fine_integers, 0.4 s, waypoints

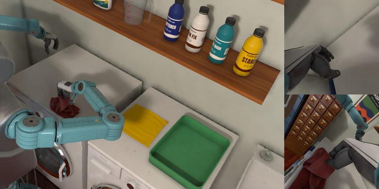R 428 6 944, 0 32 -95, 1 95 32, 1, tips 14 35 124, 22 51 126, 2 50 128. L 641 317 977, 1 0 -100, -99 -14 -1, 46, tips 15 -17 125, 21 -77 125, 4 -78 125. Base. Camera -278 -843 1982, 65 35 -67, 58 -81 14
42765,556,94425,-115,-30979,-5163,85,1441,3479,12363,2203,5086,12586,240,5043,12762,64115,31680,97666,-23666,20649,-106,4562,1514,-1663,12465,2104,-7695,12518,396,-7754,12506,0,0,0

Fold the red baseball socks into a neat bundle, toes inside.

42735,-3024,91124,455,-30543,-6741,0,1935,7030,10669,1792,2433,11168,588,3384,11785,64126,31677,97622,-23667,20645,-93,4597,1526,-1627,12469,2102,-7678,12516,396,-7802,12529,2,-3,-1
